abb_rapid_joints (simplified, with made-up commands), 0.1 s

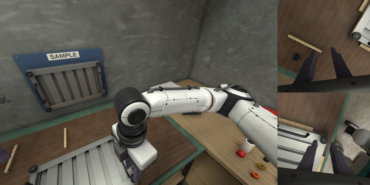R joints 85 25 -79 121 91 -99 163, 329 -56 110, 0 1 -100, -92 -38 0, 34. L joints 100 58 -99 83 95 -90 -16, 508 388 109, 0 -1 -100, -64 -77 0, 38. Torso joints 394. Base. Camera 157 -25 506, 82 -24 -52, -28 -96 0
T_ROB_R: MoveAbsJ [84.9,25.0,-79.0,121.1,90.6,-99.4,163.2], v10, fine, tool0;
T_ROB_R: g_MoveTo 34.5;
T_ROB_L: MoveAbsJ [99.7,58.4,-98.9,83.2,95.4,-89.9,-15.6], v10, fine, tool0;
T_ROB_L: g_MoveTo 38.4;
Set_torso [394.2];
Set_base [0.0,0.0,0.0];

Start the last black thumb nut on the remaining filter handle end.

T_ROB_R: MoveAbsJ [84.9,25.0,-79.0,121.1,90.5,-99.4,163.2], v10, fine, tool0;
T_ROB_L: MoveAbsJ [98.8,58.1,-98.1,79.8,94.9,-90.1,2.7], v150, fine, tool0;
